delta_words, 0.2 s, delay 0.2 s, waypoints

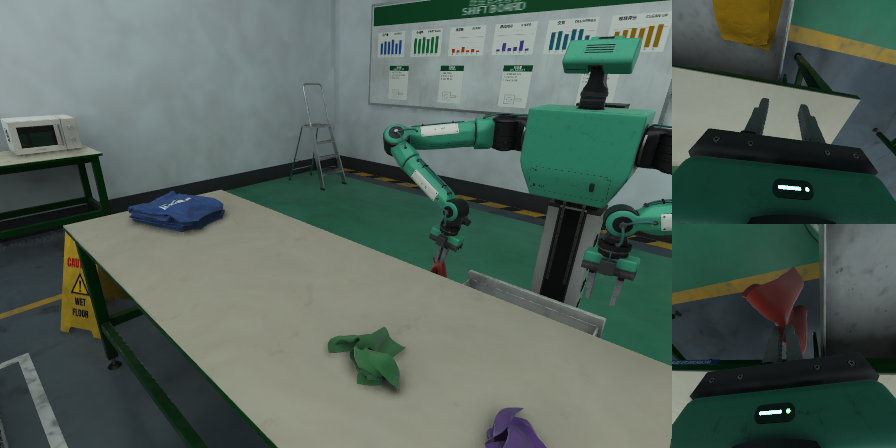R 387 650 1269, -12 99 12, 70 17 -69, 7. L 694 547 861, -2 100 -7, 72 -3 -69, 44. Base. Camera 1459, 0 37 93, 100 0 0

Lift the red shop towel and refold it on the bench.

R right 2 down 4 near 2 tipaway 0 close 3 L right 0 tipaway 0 B500500500
